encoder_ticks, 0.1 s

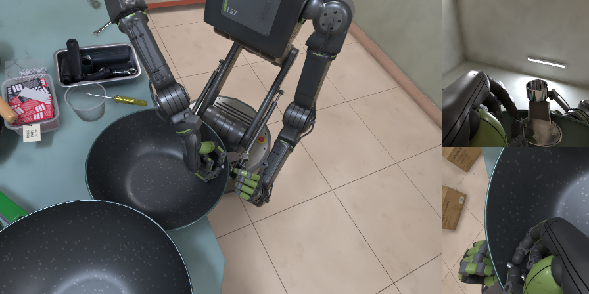R joints 100 5 -125 81 128 -21 82, 475 161 80, -43 77 -48, 77 3 -63, 0, tips 18 35 106, 19 56 108, 6 44 68, -10 41 60, -21 40 55. L joints 15 11 -9 51 -3 91 81, 468 183 76, 32 -81 49, -23 -57 -79, 0, tips 18 -35 107, 19 -55 108, 7 -44 67, -10 -41 60, -21 -41 54. Torso joints 275. Camera 849 244 750, -53 -15 -83, -48 86 16
3191,2103,625,2968,3509,1813,2981,0,18,35,106,19,56,108,6,44,68,-10,41,60,-21,40,55,2214,2174,1943,2629,2013,3083,2970,0,18,-35,107,19,-55,108,7,-44,67,-10,-41,60,-21,-41,54,275

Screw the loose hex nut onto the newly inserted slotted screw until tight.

3191,2103,625,2968,3509,1813,2981,1,18,38,105,19,54,107,6,44,68,-10,41,60,-21,40,55,2195,2175,1939,2658,2028,3044,3004,0,18,-37,105,20,-52,106,7,-44,67,-10,-41,60,-21,-41,54,275
